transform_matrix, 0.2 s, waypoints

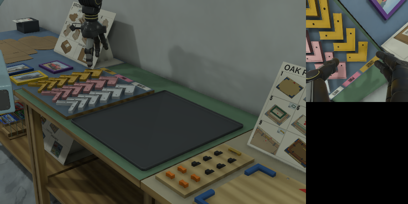R 588 628 104, 1 4 -100, 51 86 4, 104, tips 0 -65 176, 30 63 178, 0 62 178, -30 122 160. Base. Camera 117 -1204 693, 36 85 -40, 92 -39 1
matrix: -0.859 0.512 0.012 0.588 0.512 0.858 0.036 0.628 0.008 0.037 -0.999 0.104; gripper: 0.104; thumb: 0.000 -0.065 0.176; index: 0.030 0.063 0.178; middle: 0.000 0.062 0.178; ring: -0.030 0.122 0.160
base: 0.000 0.000 0.000

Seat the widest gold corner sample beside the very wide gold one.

matrix: -0.859 0.512 0.010 0.588 0.512 0.858 0.033 0.628 0.009 0.034 -0.999 0.146; gripper: 0.105; index: 0.030 0.062 0.178; middle: 0.000 0.063 0.178; ring: -0.030 0.125 0.157
base: 0.000 0.000 0.001
